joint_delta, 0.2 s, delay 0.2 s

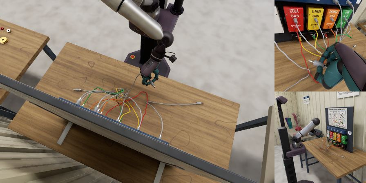R joints 29 53 83 123 76 -76 -33, 483 185 219, 25 31 -91, 77 -64 -1, 2, tips 18 34 106, 18 57 108, 7 45 63, -10 43 56, -22 42 51. Torso joints 700. Base. Camera 837 254 998, -34 -14 -93, -39 92 0

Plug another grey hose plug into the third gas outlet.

R437487446270609365527498t503521488i505480487m500500500r500500500l501499501 B500500500
